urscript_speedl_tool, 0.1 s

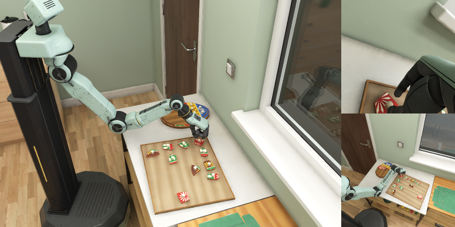R 140 1215 1397, 0 100 0, 98 0 -19, 10, tips 20 35 149, 21 77 150, 8 52 89, -13 48 80. Base. Camera 2025, -1 60 80, 100 2 0

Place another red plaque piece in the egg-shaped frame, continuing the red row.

speedl(in_tool([0.001, -0.004, 0.020, 0.00, 0.00, 0.00]), a=5)
rq_move(234)
set_thumb([0.000, 0.000, 0.000])
set_index([0.000, 0.000, 0.000])
set_middle([0.000, 0.000, 0.000])
set_ring([0.000, 0.000, 0.000])
set_base([0.000, 0.000, 0.00])
